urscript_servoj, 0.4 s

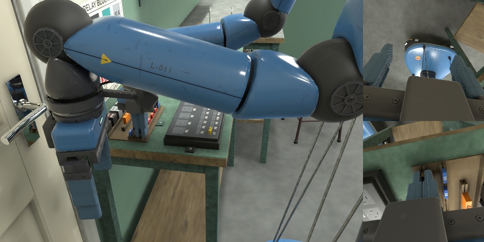R joints -2 15 71 0 -86 -73, 526 -197 846, 0 0 -100, 97 -26 0, 6. L joints -5 21 87 0 -109 5, 558 172 988, 0 0 -100, 0 -100 0, 94. Torso joints 805. Base. Camera 438 538 1303, -2 -86 -51, -100 5 -4
servoj([-0.0428, 0.2681, 1.2327, -0.0039, -1.4986, -1.2658]) # right
rq_move(240) # right
servoj([-0.0921, 0.3748, 1.5201, 0.0000, -1.8952, 0.0921]) # left
rq_move(0) # left
set_torso([0.805])
set_base([0.000, 0.000, 0.0000])

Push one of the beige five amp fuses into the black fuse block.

servoj([-0.0431, 0.2625, 1.2639, -0.0038, -1.5241, -1.2654]) # right
rq_move(255) # right
servoj([-0.0921, 0.3743, 1.5210, 0.0000, -1.8954, 0.0921]) # left
set_base([0.000, 0.000, 0.0002])
